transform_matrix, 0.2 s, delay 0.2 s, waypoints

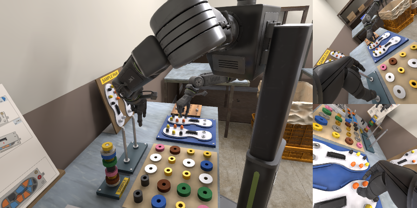R 329 -50 75, 0 0 -100, 26 96 0, 13, tips 13 21 104, 13 57 105, 6 36 61, -8 34 54, -18 33 47. L 263 342 238, 0 0 -100, -54 84 0, 38, tips 13 -5 104, 12 -73 105, 5 -36 63, -9 -33 55, -18 -33 50. Base. Camera -195 779 572, 61 -69 -40, -76 -65 -3
right matrix: -0.965 0.263 0.004 0.329 0.263 0.965 -0.002 -0.050 -0.004 -0.001 -1.000 0.075; gripper: 0.013; thumb: 0.013 0.021 0.104; index: 0.013 0.057 0.105; middle: 0.006 0.036 0.061; ring: -0.008 0.034 0.054; little: -0.018 0.033 0.047
left matrix: -0.843 -0.538 -0.001 0.263 -0.538 0.843 -0.003 0.342 0.003 -0.002 -1.000 0.238; gripper: 0.038; thumb: 0.013 -0.005 0.104; index: 0.012 -0.073 0.105; middle: 0.005 -0.036 0.063; ring: -0.009 -0.033 0.055; little: -0.018 -0.033 0.050
base: 0.000 0.000 0.000

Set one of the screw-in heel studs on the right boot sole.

right matrix: -0.964 0.267 -0.003 0.329 0.267 0.964 -0.002 -0.050 0.002 -0.003 -1.000 0.076; gripper: 0.012; middle: 0.005 0.036 0.062; little: -0.018 0.033 0.048
left matrix: -0.845 -0.534 0.001 0.263 -0.534 0.845 -0.009 0.342 0.004 -0.008 -1.000 0.238; thumb: 0.012 -0.004 0.104; index: 0.012 -0.074 0.105; little: -0.018 -0.033 0.049
